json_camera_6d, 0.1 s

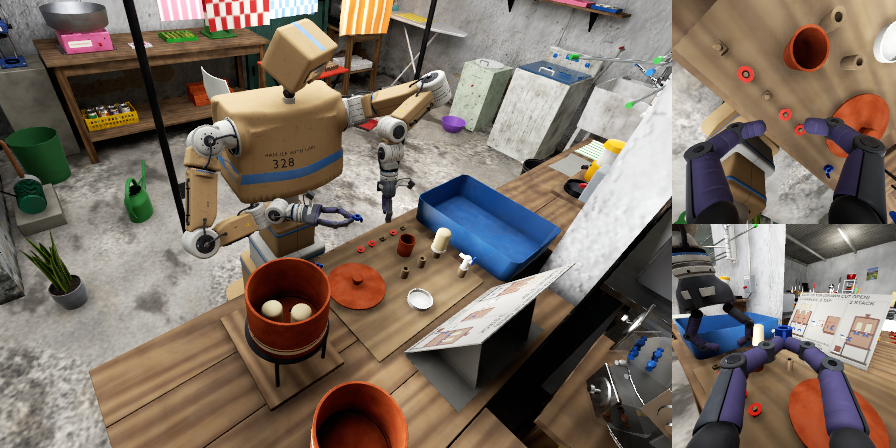R 42 -17 1124, 99 10 -14, -17 63 -76, 0, tips 0 -7 146, 0 7 146. L 175 -23 1251, 1 88 48, 1 48 -88, 39, tips 0 29 130, 0 -27 130. Base. Camera 907, 9 -75 -65
{"right": {"position": [0.042, -0.017, 1.124], "rotation": [-0.007, -0.770, -0.638, -0.172, 0.629, -0.758], "gripper": 0.000, "thumb": [0.000, -0.007, 0.146], "index": [0.000, 0.007, 0.146]}, "left": {"position": [0.175, -0.023, 1.251], "rotation": [1.000, -0.012, 0.009, 0.014, 0.481, -0.877], "gripper": 0.039, "thumb": [0.000, 0.029, 0.130], "index": [0.000, -0.027, 0.130]}, "base": [0.000, 0.000, 0.000]}

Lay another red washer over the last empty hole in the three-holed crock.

{"right": {"position": [0.043, -0.017, 1.124], "rotation": [-0.009, -0.773, -0.634, -0.174, 0.626, -0.760], "gripper": 0.000, "thumb": [0.000, 0.021, 0.128], "index": [0.000, -0.030, 0.119]}, "left": {"position": [0.186, -0.022, 1.267], "rotation": [0.953, -0.150, 0.262, 0.302, 0.499, -0.813], "gripper": 0.040, "thumb": [0.000, 0.029, 0.130], "index": [0.000, -0.029, 0.130]}, "base": [0.000, 0.000, 0.000]}
